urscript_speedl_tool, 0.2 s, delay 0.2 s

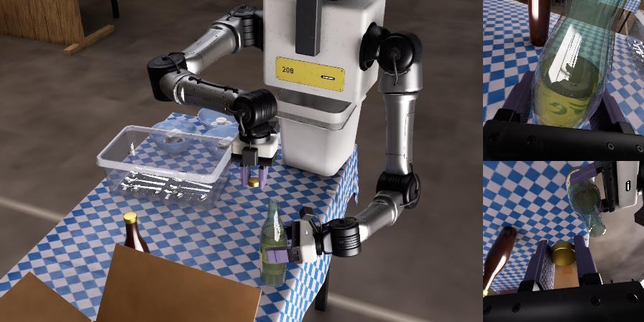R 9 772 1127, -3 99 -13, 96 -1 -28, 27. L 48 945 1103, -99 15 8, 8 0 100, 65. Base. Camera 1058, -1 54 84, 100 3 0

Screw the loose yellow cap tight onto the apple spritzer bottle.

speedl(in_tool([-0.029, 0.072, 0.000, -0.03, 0.22, -0.38]), a=5) # right
rq_move(254) # right
speedl(in_tool([0.000, 0.000, 0.000, 0.00, 0.00, 0.00]), a=5) # left
rq_move(105) # left
set_base([0.000, 0.000, 0.00])
